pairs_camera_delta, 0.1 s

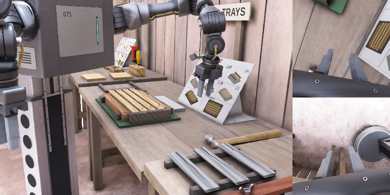R -297 92 607, -1 97 26, -79 -16 59, 34. L 239 -18 1166, -11 91 41, 84 -14 53, 38. Base. Camera 434, 0 -97 -26

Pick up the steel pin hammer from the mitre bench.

R: position x=+0 y=+0 z=+0 rotation rx=+0.1 ry=+0.0 rz=+0.0 | L: position x=+11 y=+17 z=-30 rotation rx=+1.8 ry=-15.3 rz=-2.6 | base forward=+0 left=+0 turn_left=+0.0
